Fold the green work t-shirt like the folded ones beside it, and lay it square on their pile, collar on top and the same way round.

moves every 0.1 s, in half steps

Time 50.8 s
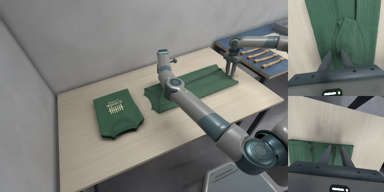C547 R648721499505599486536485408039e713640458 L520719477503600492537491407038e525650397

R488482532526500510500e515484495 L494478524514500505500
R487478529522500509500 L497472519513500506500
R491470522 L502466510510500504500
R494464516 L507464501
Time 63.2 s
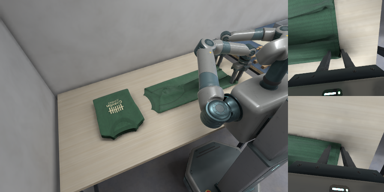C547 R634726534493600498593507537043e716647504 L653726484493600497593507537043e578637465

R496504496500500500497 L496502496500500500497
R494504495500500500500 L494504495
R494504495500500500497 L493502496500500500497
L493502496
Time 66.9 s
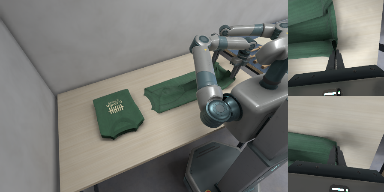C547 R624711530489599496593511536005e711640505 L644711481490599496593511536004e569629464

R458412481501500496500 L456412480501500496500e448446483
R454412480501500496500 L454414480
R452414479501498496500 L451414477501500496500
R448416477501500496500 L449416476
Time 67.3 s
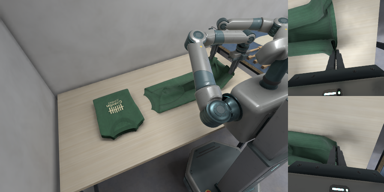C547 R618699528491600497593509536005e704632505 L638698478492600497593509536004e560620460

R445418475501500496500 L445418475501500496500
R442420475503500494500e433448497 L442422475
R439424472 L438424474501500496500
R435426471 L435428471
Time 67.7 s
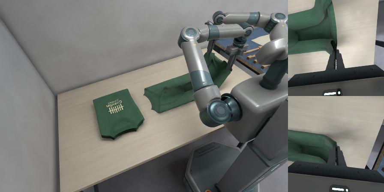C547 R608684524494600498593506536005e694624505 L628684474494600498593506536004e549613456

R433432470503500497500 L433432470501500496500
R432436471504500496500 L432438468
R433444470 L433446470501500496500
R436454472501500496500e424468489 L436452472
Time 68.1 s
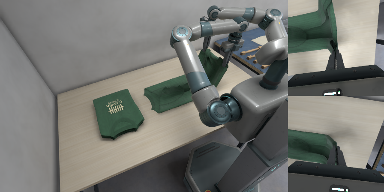C547 R597674520496600499593504536005e682617504 L617674470497600499593503536004e537608451

R442462475501500496500 L443462473503500497500
R451470477501500496500 L451470477503500497500e444488469
R459478480503500497500 L459478480501500496500
R466484483503500497500 L466484483
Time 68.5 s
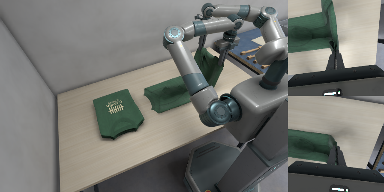C547 R589669517499600499593501536005e672613502 L608668466499600500593501537004e527606446

R475488489503498497500 L477488487500500497500
hold
hold
hold
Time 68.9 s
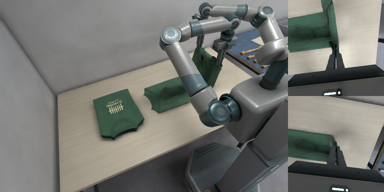C547 R585667515500600500593500537005e668612501 L605667465500600500593500537004e524606444

hold
hold
L499498499501500499500
L501498499
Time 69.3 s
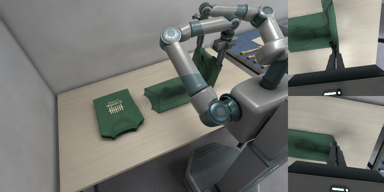C547 R586667515500600500593500537005e668612501 L605667465500600500593500537004e524606444

hold
hold
hold
B500503500
B500512500
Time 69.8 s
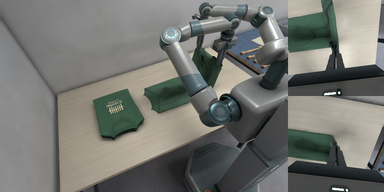C547 R585667515500600500593500537005e668612501 L605667465500600500593500537004e523606444

B500526500
B500540500
B500551500
B500558500
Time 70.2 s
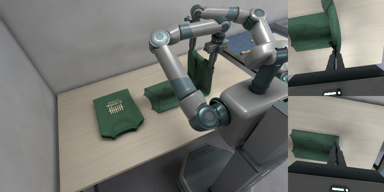C547 R568667508500600500593500537005e653612495 L588667458501600500593499537004e509606438

L500500497 B500562500
B500563500
B500561500
B499556500
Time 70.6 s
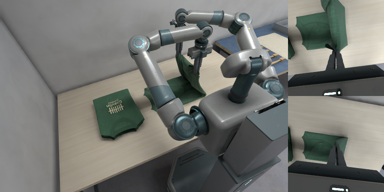C547 R543667499500600500593500537005e629612485 L563667448501600500593499537004e485606428

B499548500
B500537500
B500524500
B500511500
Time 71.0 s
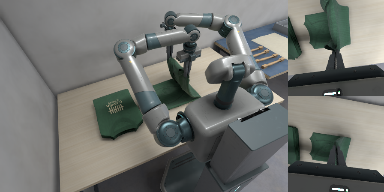C547 R530667493501600500593499537005e614612479 L550667443501600500593499537004e469606422

hold
hold
hold
hold
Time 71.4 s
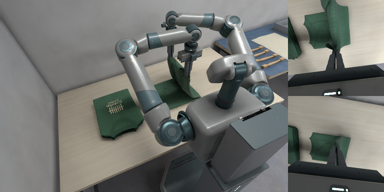C547 R531667494500600500593500537005e614612479 L551667443500600500593500537004e469606422

hold
hold
hold
hold
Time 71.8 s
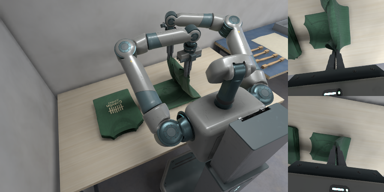C547 R530667493500600500593500537005e613612479 L550667443501600500593499537004e469606422

hold
hold
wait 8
R494502495501500496500 L494502495501500496500
R488506492504500493500 L488506492504500493500
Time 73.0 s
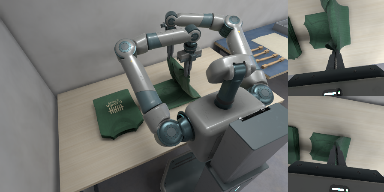C547 R531667493500600500593500537005e613612479 L550667443501600500593499537004e468606422

R478512488505500488500 L478512488505500488500
R469516486506500487500 L468516485506500487500
R461522481506500487500 L461524481505500486500
R455530478506500487500 L454530480504500487500
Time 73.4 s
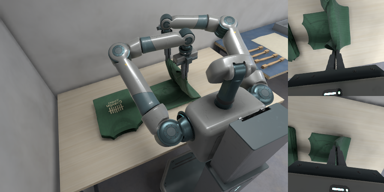C547 R526670492507600503593493537005e605612478 L546670441507600503593492536004e459610419

R451538477506500487500 L451538477504500487500
R446544476506500487500e417516485 L446544476505500488500
R445550475505500488500e416518483 L445548475505500488500
R445552475505500488500 L445552475505500488500
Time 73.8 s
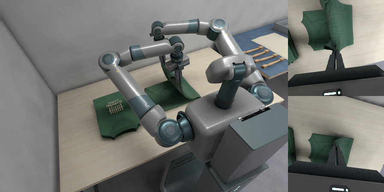C547 R518677488514599506592485536005e593614475 L538677438514599506592484536004e446617414

R446554476505500488500 L448556477505500488500
R451558477505500488500 L451558477504500487500
R452560479505500488500 L452560479504500487500
R456562480506500487500 L455562478505500488500
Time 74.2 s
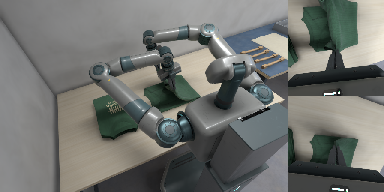C547 R509687485521597508591477535005e580618473 L529686435521597508591477536004e434628406

R458564481506498487500e422540473 L456564480505500488500
R461566481506498487500e423542472 L461566481505500488500
R462566482507500490500e429542471 L462568482505500488500
R464568484507500490500 L466568483506500487500
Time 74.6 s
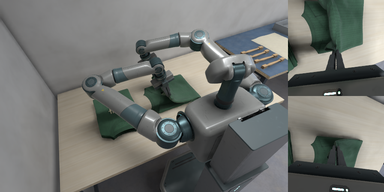C547 R503696482528595511589470535005e568625468 L523696432527596511589471535004e424639397

R468570485507500490500 L468570485506500487500
R472570486505500488500 L472570486506500487500
R478568488506500487500 L475568489505500488500
R481564491505500488500 L480564490505500488500
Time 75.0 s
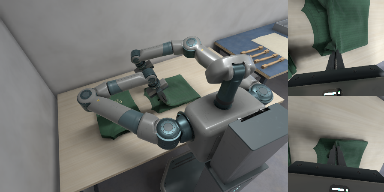C547 R497709480535593513586463534005e558633464 L516709430535593514586462534004e416652387

R485556492505500488500 L485556492504500490500
R490548493505500491500 L490548493504500490500e479540454
R494536495e468530479 L494536495e487528467
R498526496503498497500 L497526497
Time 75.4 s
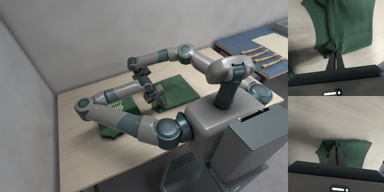C547 R494718479540590516584457533005e551641460 L514718429540590515584457533004e412659380

R500514497 L500514497
L501508499
R503502500500500500500
hold
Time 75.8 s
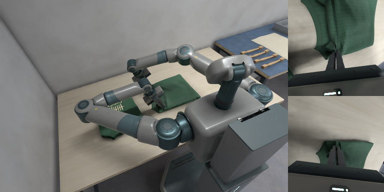C547 R494720479540590516584456533005e550641459 L514720429541590516584457533004e412660379

hold
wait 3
R506498500 L504498501
hold
hold
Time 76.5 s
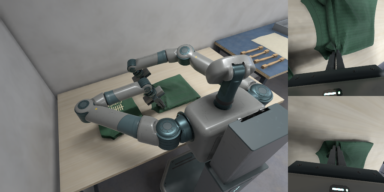C547 R494720479540590516584456533005e550641460 L514720429540590515584457533004e412660379

hold
hold
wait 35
R500496497500500500540 L500498497501500499540
R494496495499500501540 L494496495501500501540
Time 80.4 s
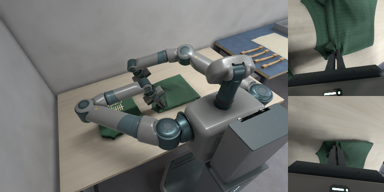C547 R494720479540590516584456533008e550641460 L514720429541590516584457533021e412661379

R485494492496500507538 L484494491499500507525
R478494488494500513500 L478494488495500514500
R471492487492500517500 L472492486492500517500
R465492485493500520500 L468492485491500522500
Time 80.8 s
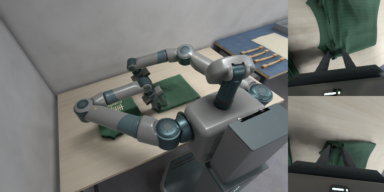C547 R491719478535592514586462534046e551641460 L510719427536592514586462534046e412658379

R462490482491500522500 L464490484491500522500
R461486481491500522500 L462488482491500522500
R468478485491500522500e513488509 L466480483491500522500
R474470487491500522500 L474470487491500522500
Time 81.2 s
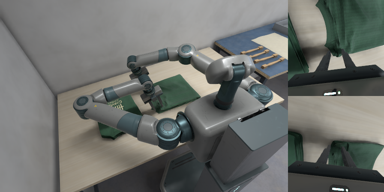C547 R484717475524597509590474536046e552640461 L504717425524596510590474535046e413654380

R488462492491500522500 L488462492491500522500
R498458496491500522500 L500458497491500522500
R507456501491500522500 L507456501491500522500
R514456505491500522500 L513456504491500522500
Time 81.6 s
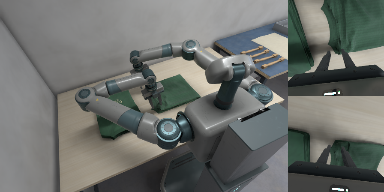C547 R483711475513599505592486536046e559636466 L503711424513599505592486536046e417646388

R519456506491500522500 L517458505491500522500
R522458506491500522500 L522460506493500520500
R522462506 L523462507494500516500
R522466506e534486517 L522468506
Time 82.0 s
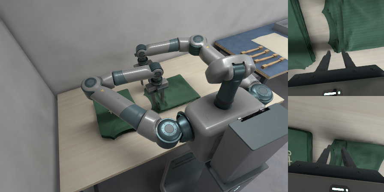C547 R485705476501600501593499537046e570633472 L505705425502600501593498537046e424637398

R517474505497500503500e519484506 L517474505
R514480502e510488504 L511480502
hold
R507492501 L507494501
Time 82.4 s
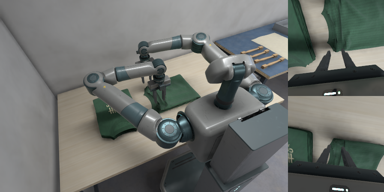C547 R488702476500600500593500537046e573630473 L507701426500600500593500537046e427634400

hold
hold
hold
R511498502499500501506 L511498502501500501506
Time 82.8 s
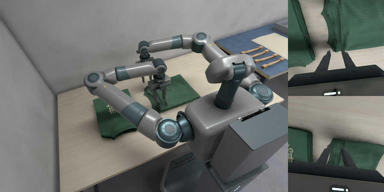C547 R488701477500600499593500537046e573630473 L508701426500600500593500536046e427634401

R523498507500500503500 L523496507500500503500
R539498513499500504500 L539496513499500504500
R555496520499500504500 L554496521497500506500
R571496526497500506500 L568498526
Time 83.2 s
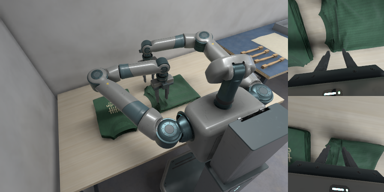C547 R492701478498600499593502537052e579630476 L512701428498600500593502536052e432632407

R582496531e587502535 L582498531499500504500
R591498533497500506500e595500534 L591498533499500504500
R594498536e599500530 L595498534497500506500
R597498536499500504500e601504528 L596498537
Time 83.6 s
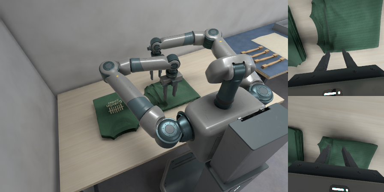C547 R506701484495600498593505537052e594630482 L526701433495600498593505537052e446630419

R597500536499500504500e602506524 L596500537499500504500
R595502534499502504500 L596502537499500504500
R595504534496502504500 L594504536499500504500
R594506536 L594506536499500504500e601496550
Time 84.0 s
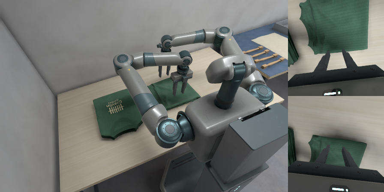C547 R520701489493600498593508536052e611630485 L539701439493600497593508536052e463629429

R594508536497500503500 L594508536
R594512536499500504500e597518506 L594512536500500503500
R593514534499500504500e598516502 L593516534499500504500
R591520533499500504500 L593520534499500504500
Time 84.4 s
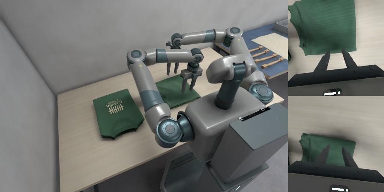C547 R537704496490599496593511536052e628633486 L556703446490599496592511536052e480628436

R588526533499500504500 L590526535499500504500
R584538532 L584538532500500503500
R577548528499500501500 L577548528
R559554521499500501500 L559554521501500501500
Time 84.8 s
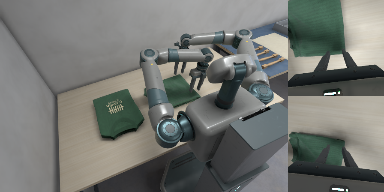C547 R551709501487599495592513536052e642638486 L571709451487599494592514536052e496632441

R543554515 L542554516
R524548506e518528500 L523548507
R511538502e507518501 L511538502
R504524501 L503524500
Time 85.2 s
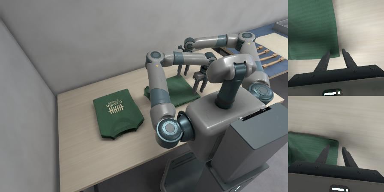C547 R557718503487599495592514536052e647643486 L576717454487599495592514537052e502638443

hold
hold
R500498497
hold
hold
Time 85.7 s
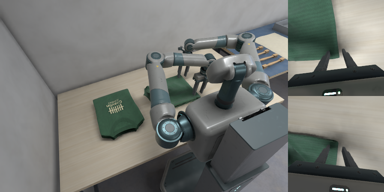C547 R557719504487599495592514536052e647644486 L576719454487599495592514537052e503639443

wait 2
R496498496 L497498497
L496498496
R496498496
L497498497
